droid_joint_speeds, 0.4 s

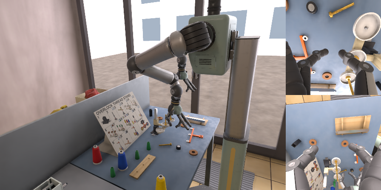R joints 91 68 -117 136 -72 -17 -26, 324 -303 247, 0 0 -100, -100 0 0, 69, tips 0 -44 145, 23 103 129, 0 43 147, -23 100 132. L joints 70 0 -125 111 -68 -32 26, 253 19 104, 5 6 -100, 100 6 5, 22, tips 0 21 145, 23 -99 132, 0 -19 146, -23 -103 129. Torso joints 926. Base. Camera -169 1039 701, 51 -80 -33, -85 -52 -5

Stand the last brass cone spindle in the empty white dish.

[0.00, 0.00, 0.00, 0.00, 0.00, 0.00, 0.00, 0.45, 0.000, 0.000, 0.000, 0.000, 0.000, 0.000, 0.000, 0.000, 0.000, 0.000, 0.000, 0.000, -0.01, -0.06, -0.19, -0.02, 0.13, -0.08, -0.68, 0.83, 0.000, 0.000, 0.000, 0.000, 0.000, 0.000, 0.000, 0.000, 0.000, 0.000, 0.000, 0.000, 0.000, 0.000, 0.000, 0.000]
